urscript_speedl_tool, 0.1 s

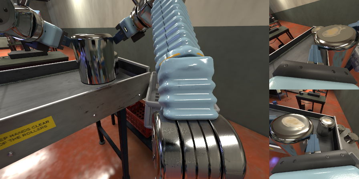R -70 36 479, -65 45 61, 55 -29 79, 0. L -231 37 406, 1 32 95, 91 38 -14, 0. Head -40 29. Camera 1172, 0 48 88, 100 0 0

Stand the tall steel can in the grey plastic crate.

speedl(in_tool([-0.108, 0.090, -0.151, -0.06, -0.21, 0.08]), a=5) # right
rq_move(255) # right
speedl(in_tool([0.082, 0.174, 0.005, -0.13, 0.11, 0.07]), a=5) # left
rq_move(255) # left
set_head([0.00, 0.00])
